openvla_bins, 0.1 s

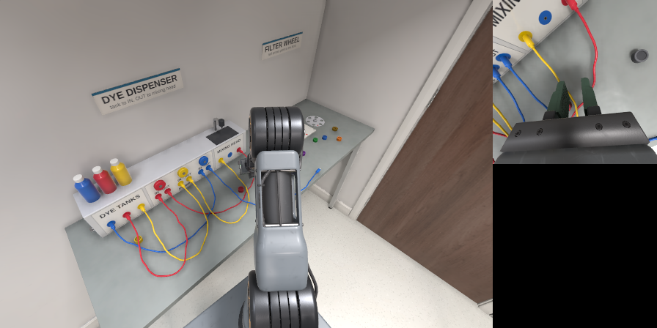R 5 22 934, -22 21 95, 96 -14 25, 24. Base. Camera 747, 0 -72 -70

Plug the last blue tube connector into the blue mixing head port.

149 128 128 128 147 136 64 128 128 128
